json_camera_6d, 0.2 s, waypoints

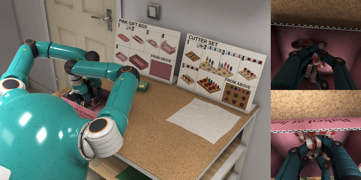R -253 71 1531, 13 74 66, -81 -31 50, 0, tips 0 -6 146, 12 6 147, -12 5 147. L -205 51 1565, -1 85 53, 81 31 -50, 0, tips 0 8 145, 12 -4 146, -12 -5 146. Base. Camera 897, 0 -85 -53
{"right": {"position": [-0.253, 0.071, 1.531], "rotation": [-0.576, 0.598, -0.557, -0.808, -0.312, 0.500], "gripper": 0.000, "thumb": [0.000, -0.006, 0.146], "index": [0.012, 0.006, 0.147], "middle": [-0.012, 0.005, 0.147]}, "left": {"position": [-0.205, 0.051, 1.565], "rotation": [0.589, -0.421, 0.689, 0.808, 0.315, -0.499], "gripper": 0.000, "thumb": [0.000, 0.008, 0.145], "index": [0.012, -0.004, 0.146], "middle": [-0.012, -0.005, 0.146]}, "base": [0.000, 0.000, 0.000]}

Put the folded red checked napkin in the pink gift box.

{"right": {"position": [-0.250, 0.071, 1.528], "rotation": [-0.576, 0.598, -0.557, -0.807, -0.312, 0.501], "gripper": 0.010, "thumb": [0.000, -0.017, 0.145], "index": [0.012, 0.017, 0.146], "middle": [-0.012, 0.016, 0.147]}, "left": {"position": [-0.203, 0.052, 1.563], "rotation": [0.589, -0.422, 0.689, 0.808, 0.314, -0.498], "gripper": 0.013, "thumb": [0.000, 0.018, 0.146], "index": [0.012, -0.017, 0.147], "middle": [-0.012, -0.017, 0.147]}, "base": [0.000, 0.000, 0.000]}
